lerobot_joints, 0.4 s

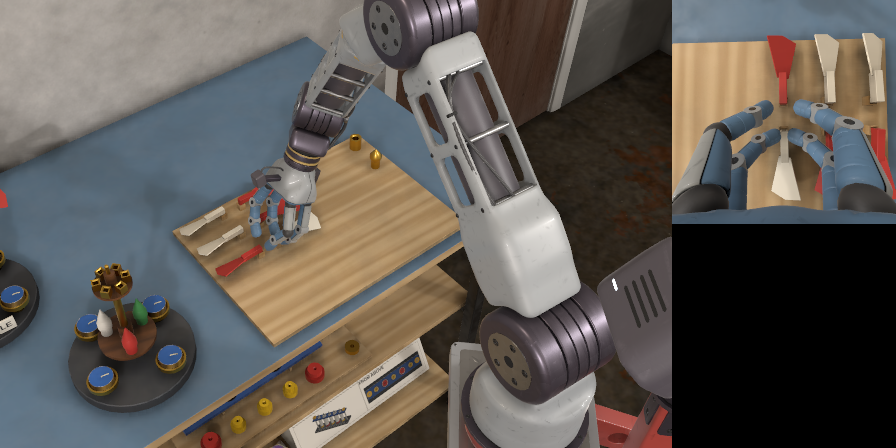R joints 51 40 108 41 42 -39, 706 -335 845, 31 31 -90, 71 -70 0, 22, tips 19 -19 147, 18 19 147, -18 11 144, -18 -11 144. Torso joints 390. Camera 484 620 1906, 8 -68 -73, -99 -12 0
{"j1.pos": 50.7, "j2.pos": 39.9, "j3.pos": 108.3, "j4.pos": 40.5, "j5.pos": 42.4, "j6.pos": -39.1, "grip.pos": 17, "thumb_x.pos": 18.6, "thumb_y.pos": -18.9, "thumb_z.pos": 146.8, "index_x.pos": 18.4, "index_y.pos": 18.7, "index_z.pos": 146.5, "middle_x.pos": -18.4, "middle_y.pos": 11.1, "middle_z.pos": 144.5, "ring_x.pos": -18.4, "ring_y.pos": -11.1, "ring_z.pos": 144.4, "t1.pos": 390.2}

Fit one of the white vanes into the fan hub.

{"j1.pos": 50.7, "j2.pos": 39.9, "j3.pos": 108.3, "j4.pos": 40.5, "j5.pos": 42.4, "j6.pos": -39.1, "grip.pos": 18, "thumb_x.pos": 18.7, "thumb_y.pos": -19.4, "thumb_z.pos": 147.2, "index_x.pos": 18.4, "index_y.pos": 19.1, "index_z.pos": 146.6, "middle_x.pos": -18.4, "middle_y.pos": -3.9, "middle_z.pos": 136.5, "ring_x.pos": -18.4, "ring_y.pos": 3.9, "ring_z.pos": 136.4, "t1.pos": 390.2}
